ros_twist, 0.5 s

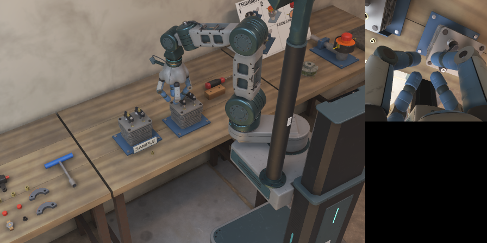R 406 283 995, 3 0 -100, -30 -95 -1, 28, tips 0 -24 158, 23 0 157, 0 23 157, -23 0 157. Base. Camera -764 876 2018, 66 -35 -66, -49 -87 -2

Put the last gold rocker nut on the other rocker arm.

twist: {linear: {x: -0.076, y: 0.139, z: -0.046}, angular: {x: -0.10, y: -0.06, z: 1.93}}
gripper: {position: 0.028}
thumb: {thumb_x: 0.000, thumb_y: 0.000, thumb_z: 0.000}
index: {index_x: 0.000, index_y: 0.000, index_z: 0.000}
middle: {middle_x: 0.000, middle_y: 0.000, middle_z: 0.000}
ring: {ring_x: 0.000, ring_y: 0.000, ring_z: 0.000}
cmd_vel: {linear: {x: 0.000, y: 0.000}, angular: {z: 0.000}}
